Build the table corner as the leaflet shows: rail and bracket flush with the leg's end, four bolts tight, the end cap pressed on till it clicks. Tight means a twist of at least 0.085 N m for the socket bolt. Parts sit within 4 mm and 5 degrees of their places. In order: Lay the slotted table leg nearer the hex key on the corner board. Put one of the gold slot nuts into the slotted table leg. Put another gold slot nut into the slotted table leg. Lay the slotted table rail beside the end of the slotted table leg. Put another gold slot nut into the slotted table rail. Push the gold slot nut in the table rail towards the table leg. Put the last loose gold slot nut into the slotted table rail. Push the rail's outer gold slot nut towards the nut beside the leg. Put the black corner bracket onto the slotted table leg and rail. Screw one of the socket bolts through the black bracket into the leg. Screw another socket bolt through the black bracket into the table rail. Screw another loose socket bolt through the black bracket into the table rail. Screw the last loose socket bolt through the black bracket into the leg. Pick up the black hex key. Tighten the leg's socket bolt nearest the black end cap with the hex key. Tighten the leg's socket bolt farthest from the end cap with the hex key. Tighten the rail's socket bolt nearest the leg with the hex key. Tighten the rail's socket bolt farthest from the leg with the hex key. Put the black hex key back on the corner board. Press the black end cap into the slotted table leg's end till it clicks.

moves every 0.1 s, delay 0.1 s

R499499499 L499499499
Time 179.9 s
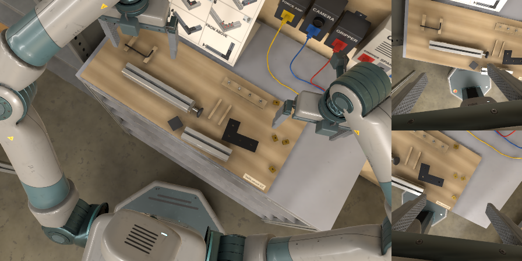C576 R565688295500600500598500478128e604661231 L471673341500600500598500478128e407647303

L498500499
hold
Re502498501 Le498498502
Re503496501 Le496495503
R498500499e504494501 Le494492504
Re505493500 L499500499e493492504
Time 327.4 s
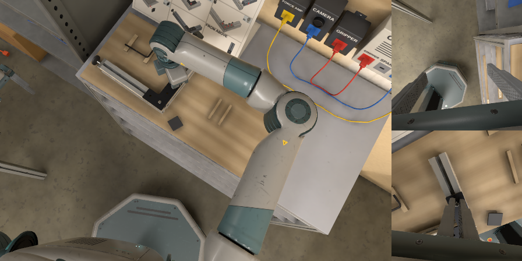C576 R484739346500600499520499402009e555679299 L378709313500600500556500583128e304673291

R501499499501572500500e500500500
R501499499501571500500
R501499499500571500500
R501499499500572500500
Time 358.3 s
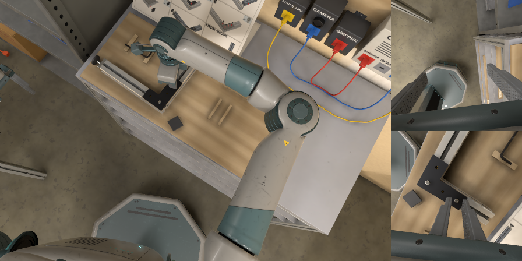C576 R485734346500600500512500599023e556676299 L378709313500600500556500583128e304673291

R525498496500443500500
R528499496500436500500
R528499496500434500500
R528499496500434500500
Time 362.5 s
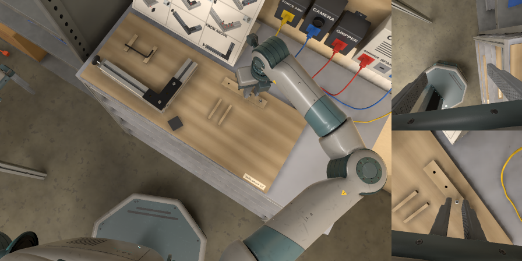C576 R546745339500600500598500520023e592684268 L378709313500600500556500583128e304673291

hold
hold
hold
R500499499500499500477
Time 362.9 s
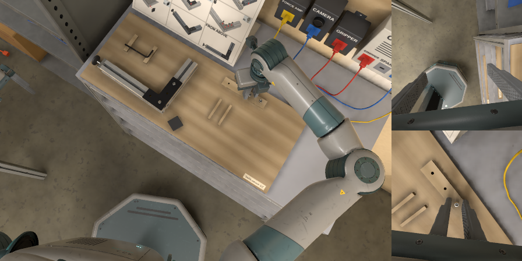C576 R546748339500600500598500520023e592685268 L379709313500600500556500583128e304673291

hold
hold
hold
hold
hold
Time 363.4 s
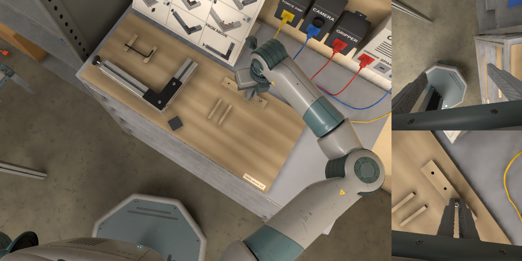C576 R546748339500600500598500520009e592685268 L378709313500600500556500583128e304673291

R500494499
R499489499
R499483499
R498479499
R492472499500498500500
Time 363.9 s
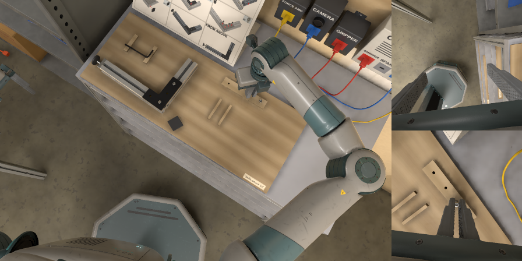C576 R545744339500600500598500520009e592683268 L379709313500600500556500583128e304673291

R483468498500494500500
R467471498500489500500e487484517
R453479498500485500500
R442488498500482500500
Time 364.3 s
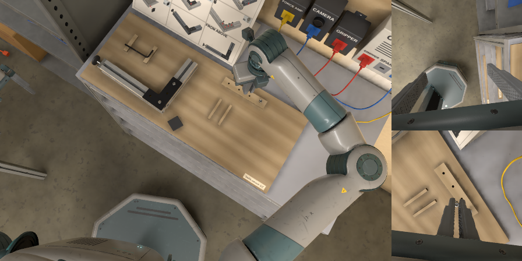C576 R539735339500600500596500528009e588678272 L379709313500600500556500583128e304673290

R436495497500480500500
R434498497500479500500
R434499497500478500500
R434499497500478500500
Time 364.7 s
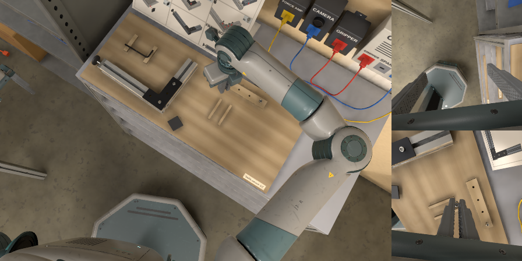C576 R520733339500600500588500547009e581677281 L378709314500600500556500583128e304673290

R434499497500478500500
R434499497500479501500
R436499497500479501500
R444500497500482501500
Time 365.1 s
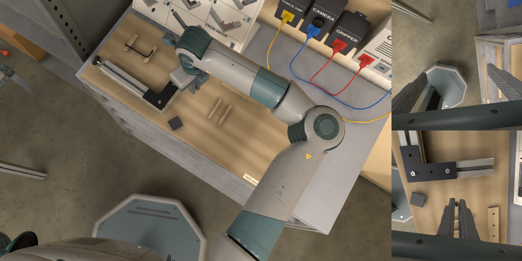C576 R494733338501600500571500570009e563677295 L378709314500600500556500583128e304673290

R455502497500485500500
R471506497500490500500
R484509498
R494508498
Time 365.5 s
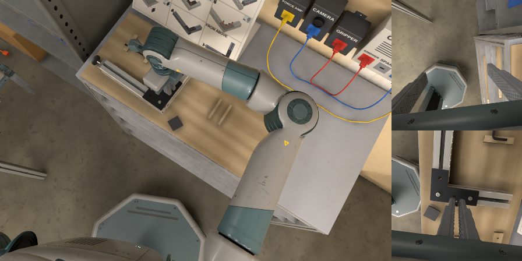C576 R479734338501600499558500581009e554678300 L378709314500600500556500583128e304673291

hold
R500501499
hold
hold
R501501499
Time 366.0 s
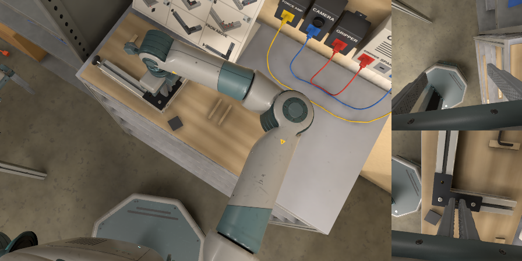C576 R478736338501600499558500582009e553679300 L378709313500600500556500583128e304673290

R501503499
R501505499
R501505499501499501500
R500505498
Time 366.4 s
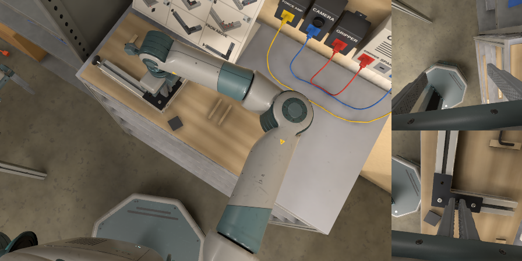C576 R478738338501600500557500582009e553680300 L378709314500600500556500583128e304673290

R501504498
R501503498500500500500
R501501499
hold
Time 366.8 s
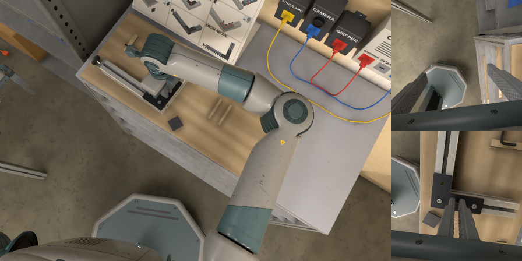C576 R478739338500600500557500582009e554681300 L378709313500600500556500583128e304673290

hold
R501499499500524500500
R501499499500547500500
R500499499500566500500e500500500
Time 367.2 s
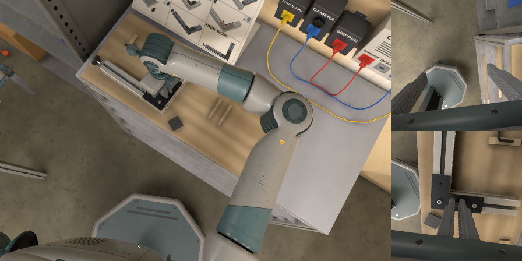C576 R478739338500600500567500574009e554681300 L378709313500600500556500583128e304673290

R500499499500570500500
R500499499500571500500
R501499499500571500500
R501499499500572500500
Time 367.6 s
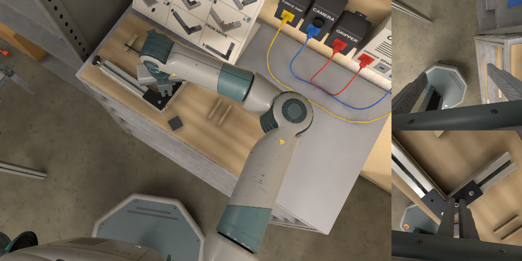C576 R478739338500600499600499491009e553681300 L378709313500600500556500583128e304673290

R501499499500572500500
R500499499501572500500
R500499499501571500500
R500500499501571501500
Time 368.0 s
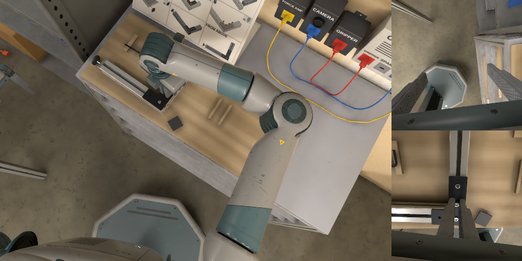C576 R478739338501600500559499419009e553682300 L378709313500600500556500583128e304673290

R500500499500572501500
R501499499500572501500e500501500
R501499499500572500500
R501499499500572500500
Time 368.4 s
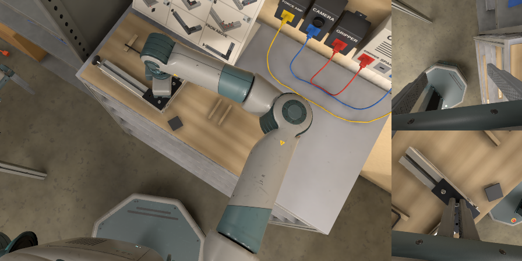C576 R478739338500600500478500402009e554682300 L378709313500600500556500583128e304673290

R501499498500572500500
R501499499500572500500
R501499499500571500500
R501499499500571500500
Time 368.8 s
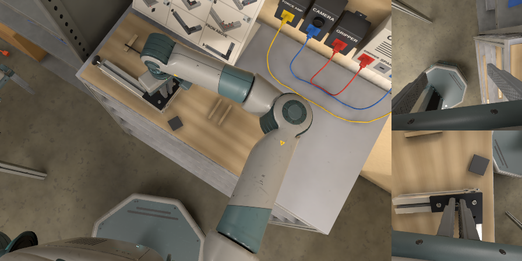C576 R478739338499600500412499452009e554683300 L378709314500600500556500583128e304673290

R501499499500572499500
R501499499500572499500
R501499499500572499500
R501499499501572500500
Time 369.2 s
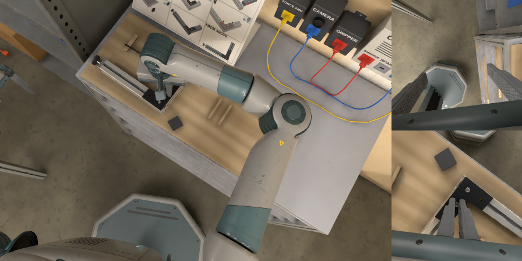C576 R478739338500600500406500534009e553684300 L378709314500600500556500583128e304673290

R501499498501572500500
R501499498500572500500e500500500
R501499498500571500500
R501499499499571500500
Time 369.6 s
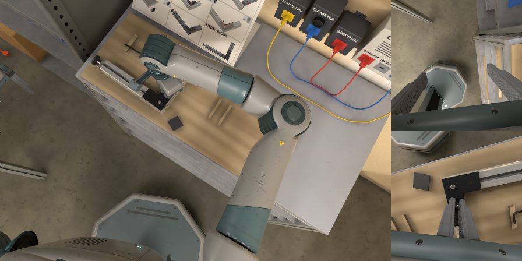C576 R478739338500600500463500593009e553684300 L378709314500600500556500583128e304673291

R501499499500555500500
R501499499500532500500
hold
R501499499500503500500
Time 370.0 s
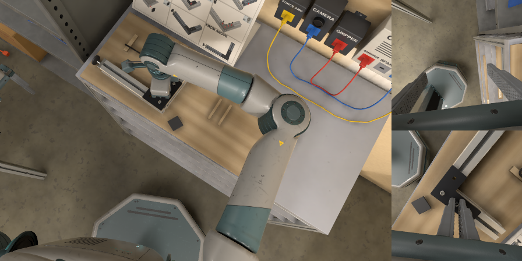C576 R478739338500600500511500599009e553685300 L378709314500600500556500583128e304673291

hold
hold
R500499498500500500514
R500499498500500500507
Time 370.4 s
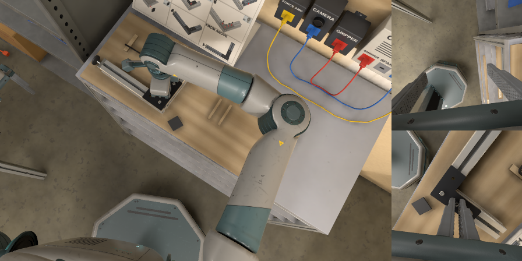C576 R478739338500600500512500599023e553685300 L378709314500600500556500583128e304673291

hold
R501499499
R501499499500493500500e501493500
R501499499500472500500e502484500
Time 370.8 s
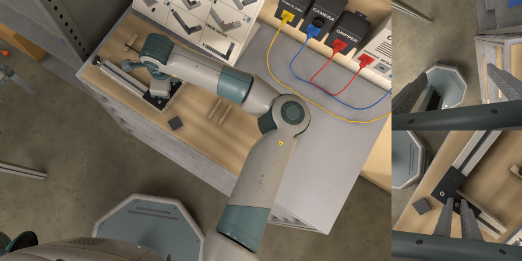C576 R478739338500600500510500600016e553684300 L378709314500600500556500583128e304673291

R501499499500450500500
R501499499500435500500
R501499499500430500500
R501499499500428501500
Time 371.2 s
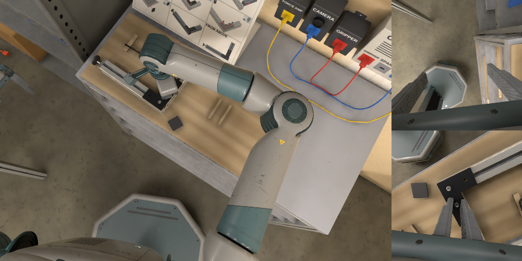C576 R478739338501600500447501585016e554680300 L378709313500600500556500583128e304673291

R501499499500428501500
R501499499500428501500
R501499499501428500500
R501499499501428500500
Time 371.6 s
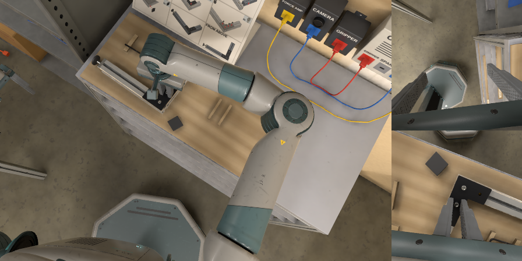C576 R478739338500600500401500516016e554681300 L378709314500600500556500583128e304673291

R500499499500428500500
R500499499500428500500
R500499499500428500500
R501499499500428500500
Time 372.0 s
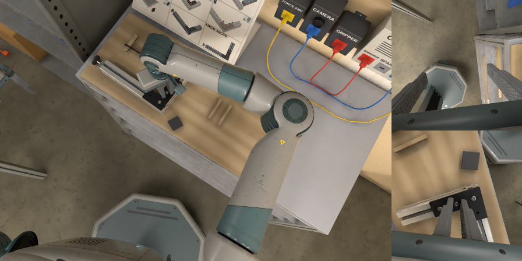C576 R478739338500600500423500436016e554680300 L378709314500600500556500583128e304673291

R501499499500429500500
R501499499500429500500
R501499499500428500500
R501499499500428500500
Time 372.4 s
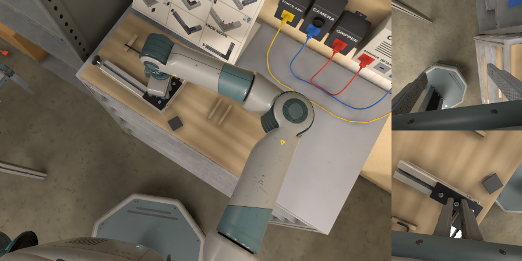C576 R478739338500600500496500400016e554680300 L378709313500600500556500583128e304673291

R501499499500428500500e500498500
R501499498499428500500
R501499498499428500500
R501500499500428500500
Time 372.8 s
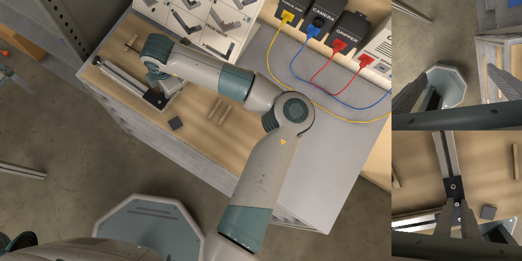C576 R478739338500600500565500424016e554680300 L378709313500600500556500583128e304673290

R500500499500428500500
R501499499500428500500
R501499499500429500500
R501499499500429500500
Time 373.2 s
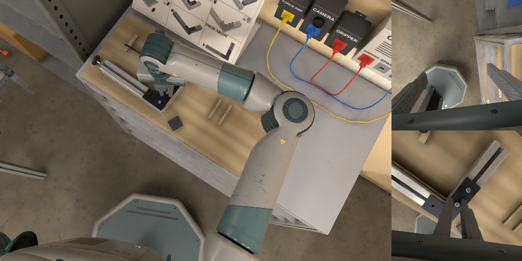C576 R478739338500600500600500510016e554679300 L378709313500600500556500583128e304673290

R501499499500428500500
R500499499500430500484
R500499499500449500500
hold
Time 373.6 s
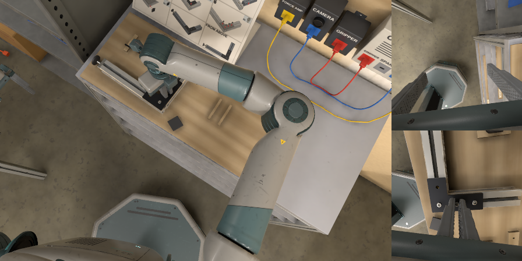C576 R478739338500600500563500578008e554679300 L378709313500600500556500583128e304673290

R501499499500491500500
R501499499500501500500
R501499499500521500500
R501499499500544500500
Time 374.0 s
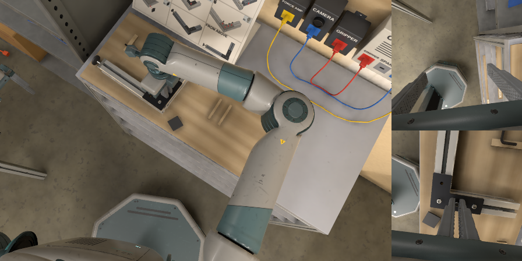C576 R478739338501600500561500579008e554679300 L378709314500600500556500583128e304673290

R501499499501562500500
R500499499501570500500e500500500
R500499499500571500500
R500499499500572501500
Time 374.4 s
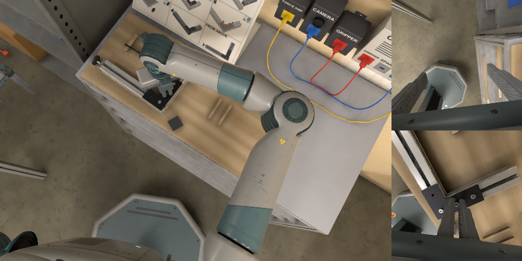C576 R478739338501600500599499514008e554679300 L378709313500600500556500583128e304673290

R501499499500572501500
R501499499501572500500
R501499499500572500500
R501500498500572500500e500500500
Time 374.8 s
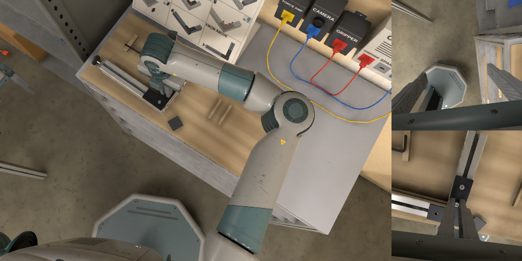C576 R478739338500600500576500435008e554680300 L378709313500600500556500583128e303673290

R501500498500572500500
R501499499500572500500
R501499499500572500500
R501499499500572500500
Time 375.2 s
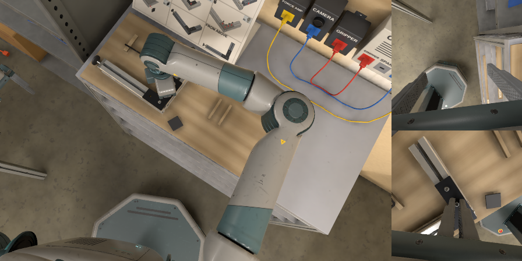C576 R478739338500600499501499400008e554680300 L378709313500600500556500583128e303673290

R501499499501572500500
R501499499501572500500
R501499499501572500500
R501499498500572500500e498500501
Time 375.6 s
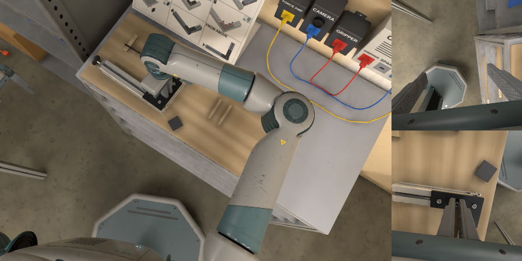C576 R478739338500600500426500433008e554681300 L378709313500600500556500583128e303673290

R501500498500572500500
R501500499500571500500
R501499499500571500500
R501499499500572500500
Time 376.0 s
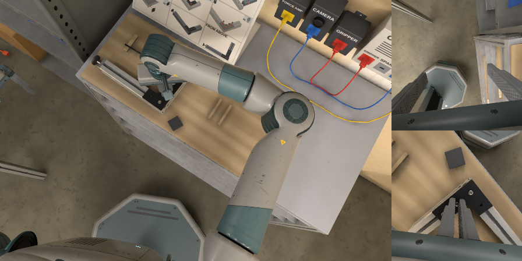C576 R478739338500600500401500511008e554681300 L378709313500600500556500583128e303673290

R501499499500572500500
R501499499500572500500e498500501
R501499499500572500500
R500499499500572500500
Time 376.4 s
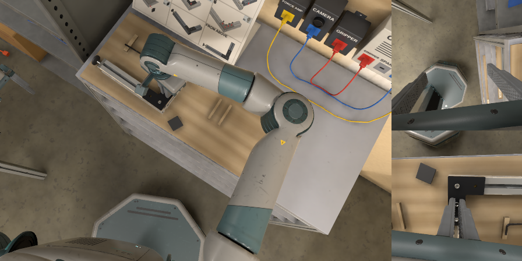C576 R479739338500600500443500582008e554681300 L378709313500600500556500583128e304673290

R500499499500572500500
R500500498500557500500
R501500498500534500500
hold
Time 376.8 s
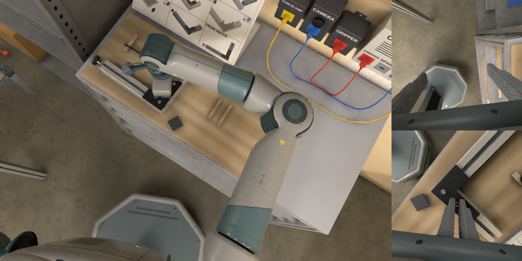C576 R478739338500600500509500600008e554681300 L378709314500600500556500583128e304673290

R501499499
hold
hold
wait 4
R502499498500500500515
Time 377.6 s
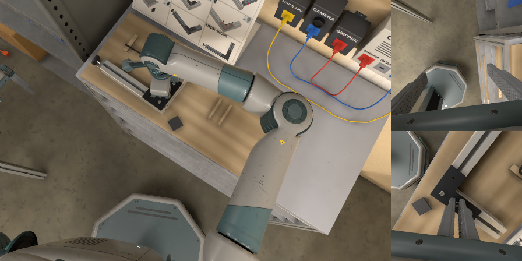C576 R478739338500600500512500599008e554681300 L378709313500600500556500583128e304673290

R502499498500500500508
hold
R501499499
R500499499500495500500
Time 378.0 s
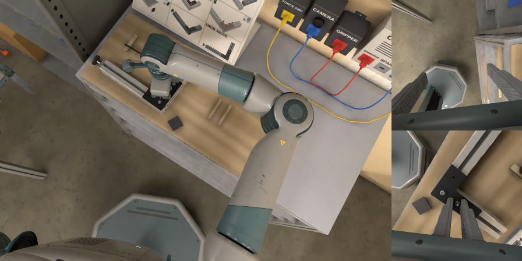C576 R479739338500600500512500599016e554681300 L378709313500600500556500583128e304673290

R500499499500475500500
R500499499500452500500
R501499499500436500500
R501499499500430500500
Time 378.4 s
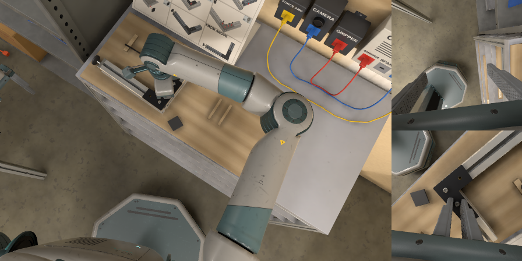C576 R479739338501600500468501595016e554681300 L378709314500600500556500583128e304673290

R501499499500428501500
R501499499500428501500
R501499499500428501500
R501499499501428500500
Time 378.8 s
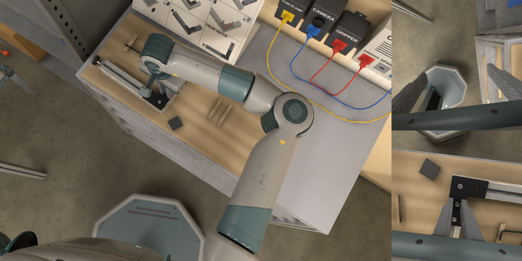C576 R479739338500600500408500539016e554681300 L378709313500600500556500583128e304673290

R501499499501428500500
R501499499500428500500
R501499499500428500500e500498500
R500499499500428500500
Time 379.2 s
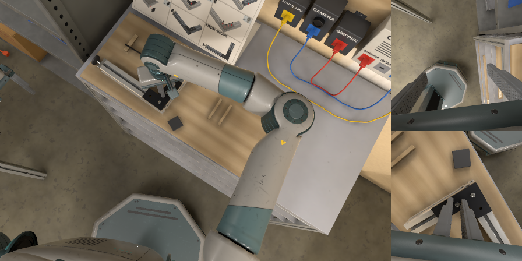C576 R479739338500600500410500456016e554681300 L378709313500600500556500583128e304673290

R500499499500428501500
R500500499500428500500
R501500499500428500500
R501499499500428500500
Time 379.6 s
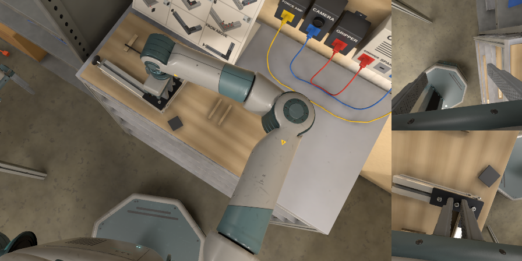C576 R479740338500600500474500404016e554680300 L378709313500600500556500583128e303673290

R501499498500429500500
R501499498500429500500
R501499499500428500500
R501499499500428500500
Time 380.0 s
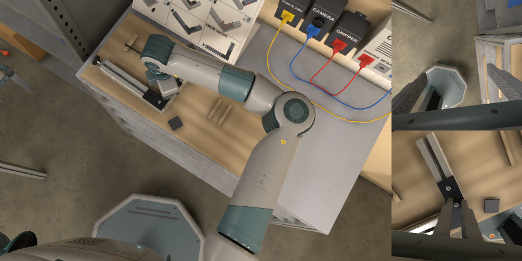C576 R479740338500600500545500411016e554680300 L378709313500600500556500583128e303673290

R501499499500428500500
R501499499500428500500
R501499499500428500500
R501499499500428500500
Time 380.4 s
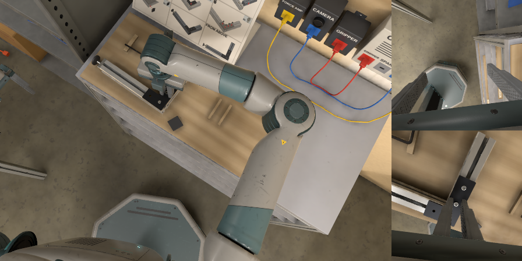C576 R479739338500600500599500486016e554680300 L378709313500600500556500583128e303673290

R500499499500428500500
R501499499500428500500
R501499499500430500484
R501499499500448500500
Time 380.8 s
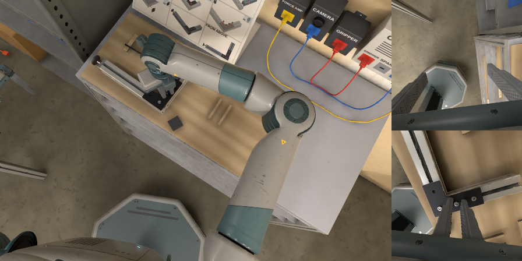C576 R479739338500600500576500565011e554680300 L378709314500600500556500583128e303673290

R501499499500470500500
hold
R500499499500499500500
R500499499501519500500
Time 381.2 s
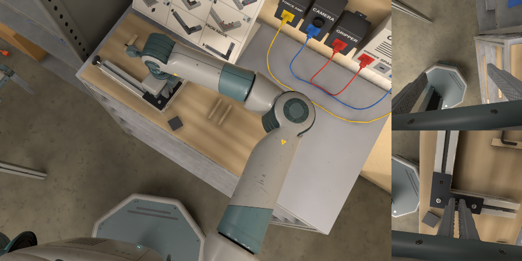C576 R479739338500600499557500582009e554679300 L378709314500600500556500583128e303673290

R500499499501543500500
R501499499500561500500
R501499499500569500500e500500500
R501499498500571500500
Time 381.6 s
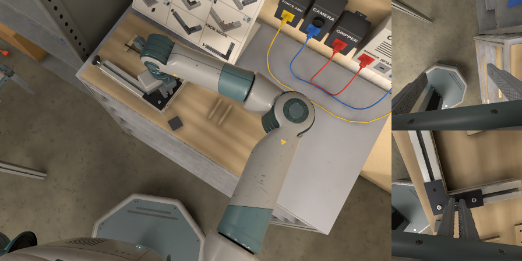C576 R479739338500600500593500537009e554680300 L378709313500600500556500583128e303673290

R501499498500572500500
R501499498500572500500
R501499499500572500500
R501500499500572500500
